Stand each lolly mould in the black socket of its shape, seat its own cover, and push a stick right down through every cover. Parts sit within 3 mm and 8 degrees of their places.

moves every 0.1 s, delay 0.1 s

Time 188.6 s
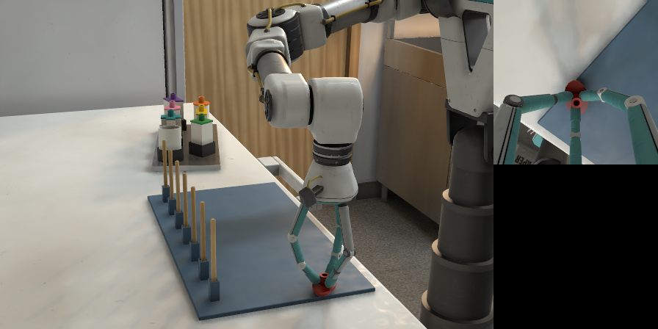C520 R533631483500600500452500588011t500489699i511506699m489506699e516548569

R491472518500502500500
R484469533500504500500
R476472548500506500500
R471477558500509500500
R469482563500511500500
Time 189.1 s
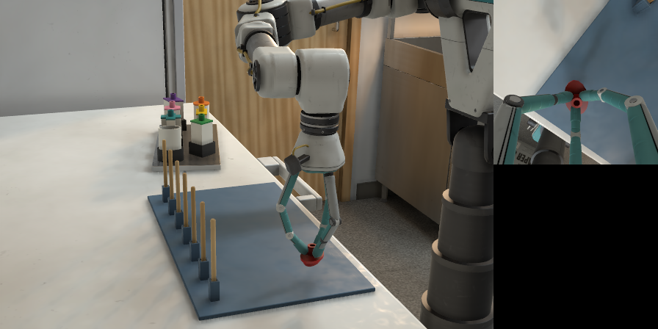C520 R526621496499600499457500590011t500489699i511506699m489506699e508542583

R468485565500513500500
R468487565501515499500
R467488565501516499500
R467489565501516499500
R468489565501516500500
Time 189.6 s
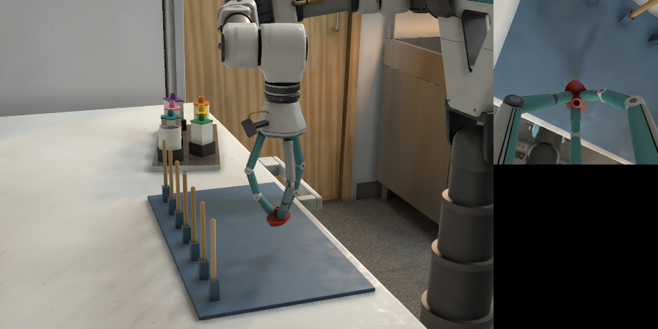C520 R514616519500600499473501596011t500489699i511506699m489506699e503540605

R468489565501515500500
R468488565501516500500
R467488564501516500500
R467488565501516500500
R468488565501515500500
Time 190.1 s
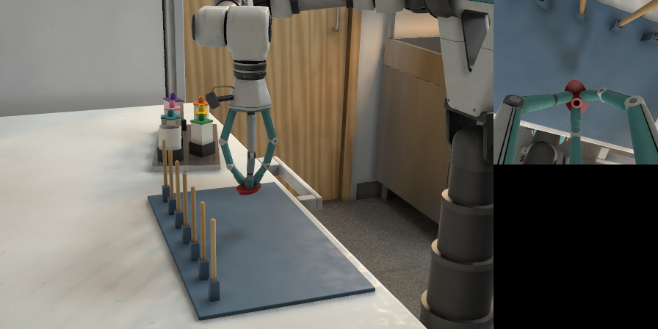C520 R499612547500600500497500600011t500489699i511506699m489506699e505536636

R468489565500515500500
R467488565500516500500
R467489565501516500500
R467488565501516500500
R468488565501516500500
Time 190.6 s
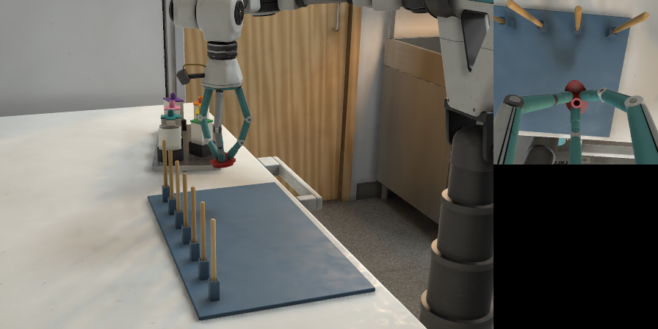C520 R487608570500600499516501599011t500489699i511506699m489506699e511534654

R468488565501516501500
R468488565501516501500e524490538
R467488565501516501500
R467488565500515500500
R468488565500515500500
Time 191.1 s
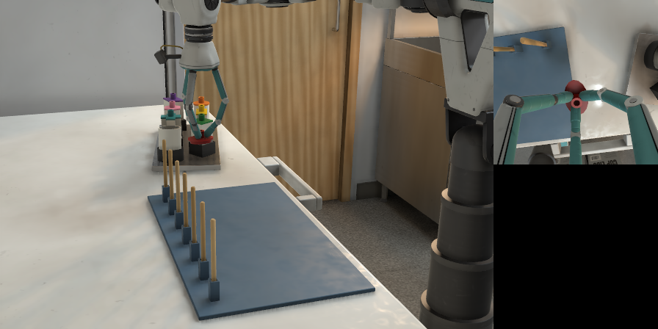C520 R473603599500600500539500592011t500489699i511506699m489506699e522530673

R468488565500515500500
R468489565501515501500
R467491564501513501500
R469497562501511501500
R472503557500508500500
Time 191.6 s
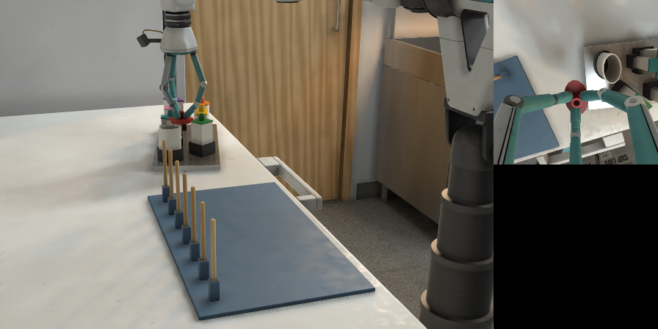C520 R459600624500600500555500583011t500489699i511506699m489506699e529529680

R479511544
R487514529
R494512514
R498506505501500501500
hold
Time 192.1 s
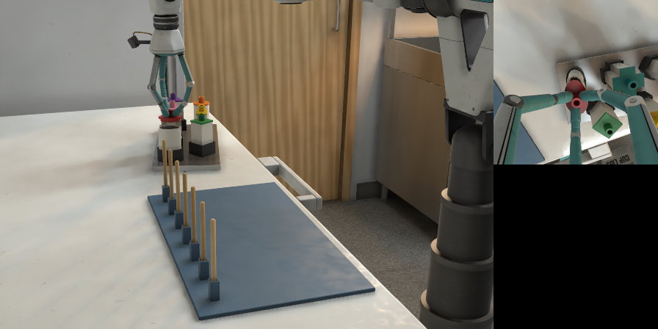C520 R453605636500600500559500581011t500489699i511506699m489506699e530530682

hold
hold
Rt500504499m508496497
hold
hold
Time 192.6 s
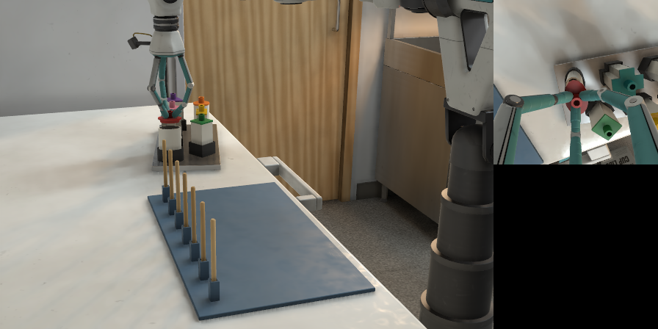C520 R453605637500600500559500581011t500489699i511506699m489506699e530530682

hold
R501501498500499500500
R501505497501498500500
R501509496
R501511497
R501511498
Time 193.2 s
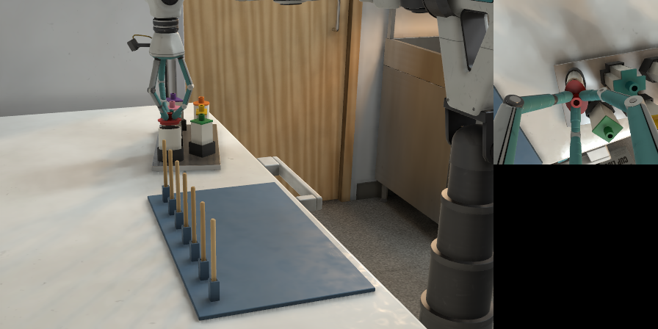C520 R453606636500600501558499582011t500489699i511506699m489506699e530530681

R501510499e498500498
hold
R502502499
R502500499
hold
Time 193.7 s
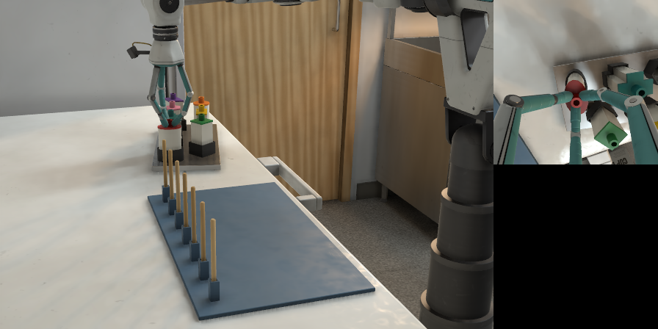C520 R453610636500600501557499582011t500489699i511506699m489506699e530530681

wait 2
Rt500503499i493496497m505497498
Rt500501499i498499499m502499499
Rt500499500i501500500m499500500
Rt500499500i501501500m499501500
Rt500498500i502501500m498501500
Rt500497500i502501500m498501500
Rt500494500i505503500m496503500
Rt500493501i505503501m496503501
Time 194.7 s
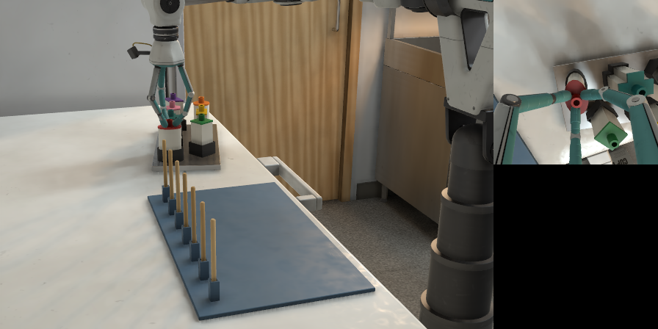C520 R453610636500600501557499582017t500485699i513507699m487507699e530530681

Rt500494501m496503501
Rt500496501
R501497500t500499500i501501500m497502500
R501489499t500501500
R502479497t500502500i501501500m498501501
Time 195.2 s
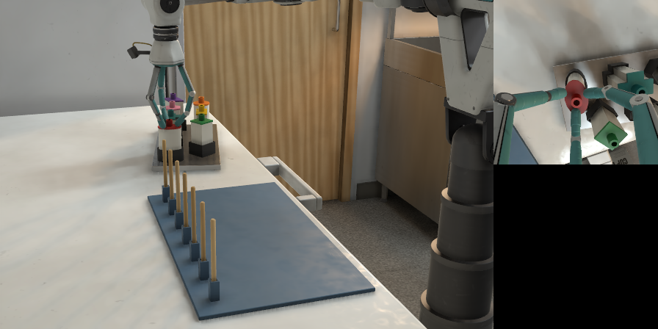C520 R453610636500600501557499582029t500479700i518510699m482511699e530530681

R503470488i499500500m500499500
R504466477i499500500m501499500
R504468460500499500500
R505473446t500503500i498499500m503499500
R506478435t500503499i498498499m503499499
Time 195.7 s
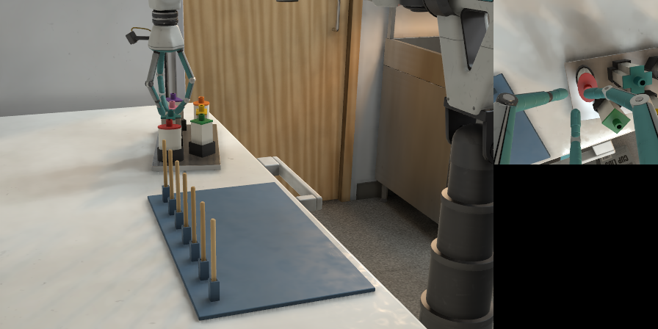C520 R453600628500600501557499582027t500480700i517510699m482510699e528528679

R507482431500499500500t500507498i492495498m508496498
R507485430t500501500i501500500m500499500
R507486429499498500500t500503499i497498499m503498499
R507488429t500498501i502501501m499501501
R508489429t500502499i496498499m504498499e477496460
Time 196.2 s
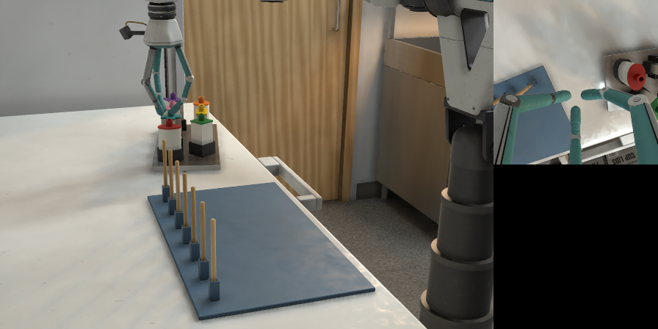C520 R456593599500600501555500583016t500486698i513507698m487507698e516527663

R507494432499499500500t500505499i493496498m507496498
R507499438t500499501i501501501m498501501
R505506452
R504511468m495503502
R503510483
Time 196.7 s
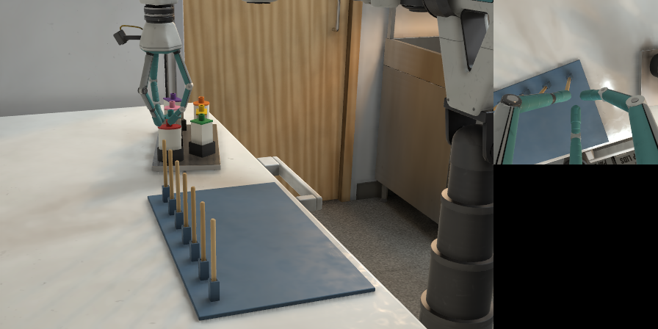C520 R457593576500600500555500584018t500485700i513508699m486508699e509527649

hold
hold
hold
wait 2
R502505499500499500500
R502512499
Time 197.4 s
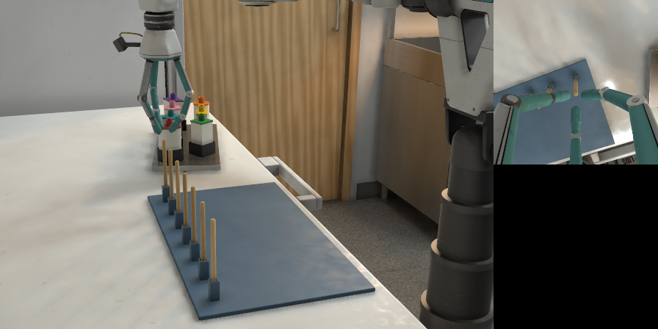C520 R457595575500600500555500584019t500484700i513508699m486508699e508528648

R502519499
R502523499
R502522500
R501519499
R501512500
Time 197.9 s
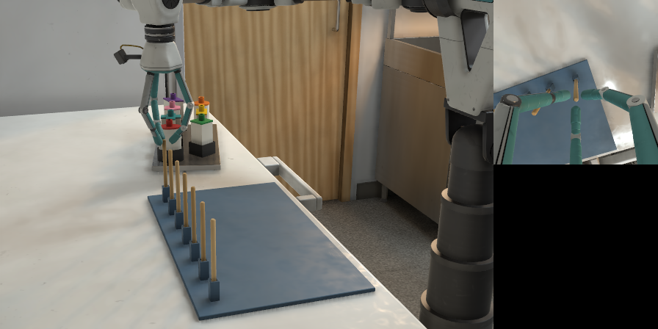C520 R458603574500600500554500584019t500484700i513508699m486508699e508532648

hold
hold
Rt500503500i498499500m502499500
Rt500505500i496498500m504497500
Rt500505500i496497500m504497500
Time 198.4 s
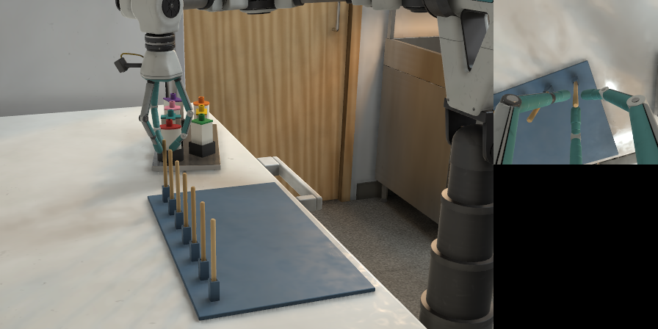C520 R458606575500600500554500584018t500485700i513508699m487508699e509532648

Rt500505500i496497500m504497500
Rt500505500i496497500m504498500
Rt500505500i496498500m504498500
Rt500502499i497499499m503498499
Ri497498498m503498498
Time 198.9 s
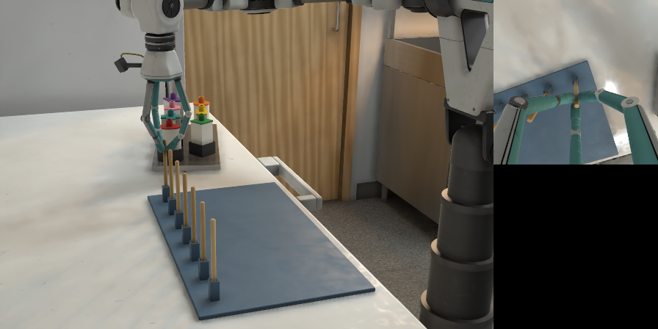C520 R458606575500600500554500584005t500492700i508505700m492505700e509532648

R502497499
R502489499t500502499
R502478499
R501465500
R501455502
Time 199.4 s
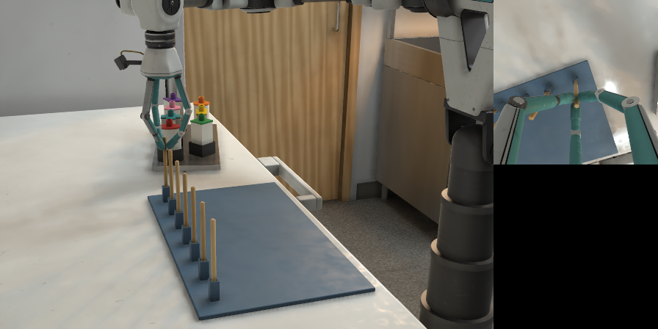C520 R458602574500600500554500584005t500492699i508504699m492504699e508530648

R501448509
R500446517
R500450531
R499458544
R497468557
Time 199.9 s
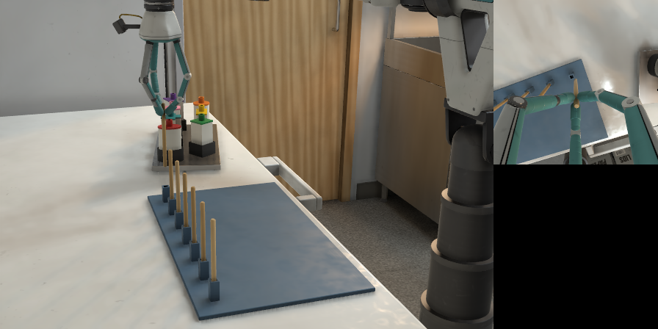C520 R457585579500600500554501584005t500492699i508504699m492504699e509524651

R497478565
R497485570
R497490572
R496491572
R496492572
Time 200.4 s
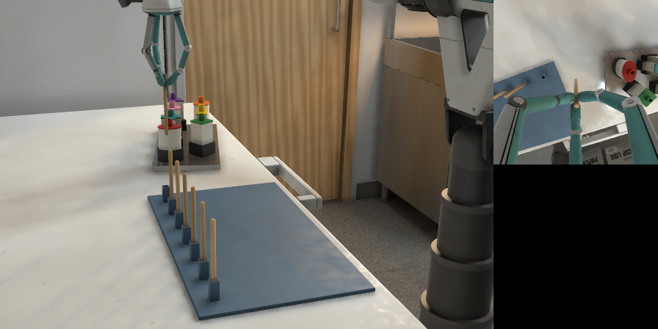C520 R455576607500600499554501584005t500492699i508504699m492504699e519521669

R496492572501500500500e526497532
R497492573e526496530
R497492573
R497493573
R496493573
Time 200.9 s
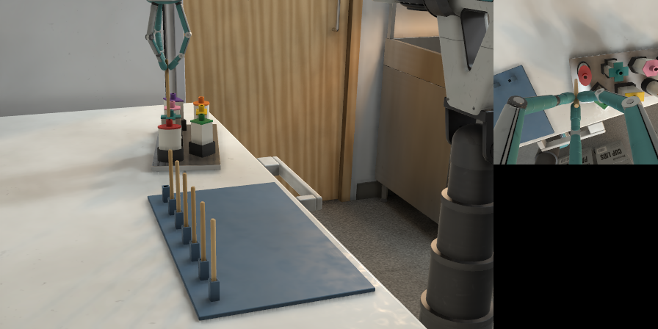C520 R453573633500600500554500584005t500492699i508504699m492504699e527520679

R496492573
R496492573
R497492573
R497493573
R497493572
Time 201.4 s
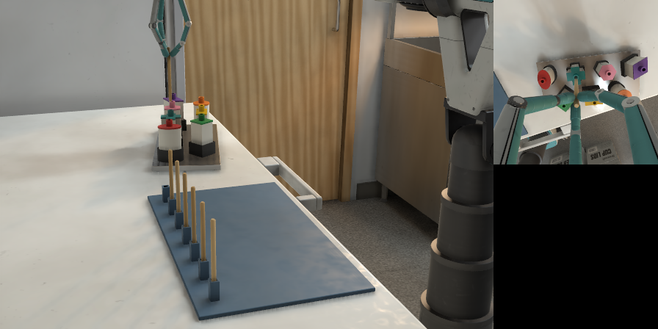C520 R451571665500600500554500584005t500492699i508504699m492504699e536520687

R497494572
R497495572
R497501569
R498507563
R499513547
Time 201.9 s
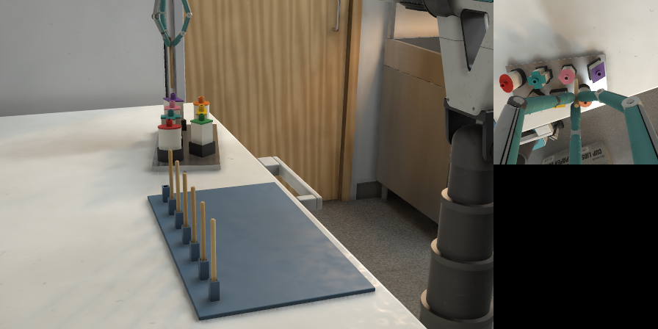C520 R449570693500600499554501584005t500492699i508504699m492504699e536519687

R500516530
R501513515
hold
hold
hold
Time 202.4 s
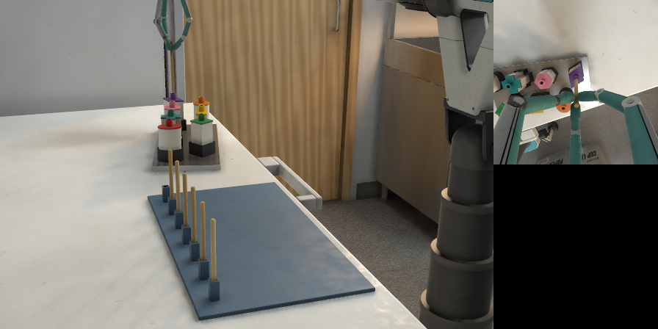C520 R448575704500600500554500584005t500492699i508504699m492504699e535519686

hold
R502500498
R502502497
R502504497
R502505498
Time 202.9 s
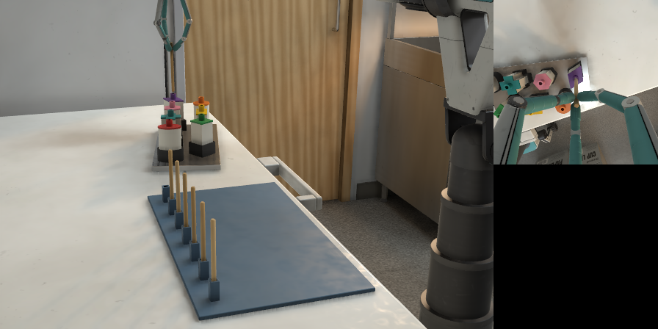C520 R448576704500600500554500584005t500492699i508504699m492504699e536519687

R502506498
R502506499
hold
hold
hold
